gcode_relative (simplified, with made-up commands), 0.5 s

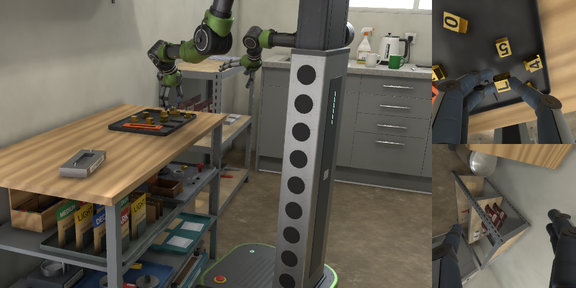R 370 -296 167, 75 -19 -64, 61 58 54, 126, tips 0 -75 146, 12 74 147, -12 74 147. L 500 -5 58, 0 1 -100, -18 -98 -1, 18, tips 0 15 146, 12 -24 146, -12 -17 145. Base. Camera -626 1486 450, 50 -82 -28, -85 -53 4

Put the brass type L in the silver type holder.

T2 G91 G1 X-28.2 Y99.5 Z9.2 A1.2 B0.0 C-11.3 S3.3
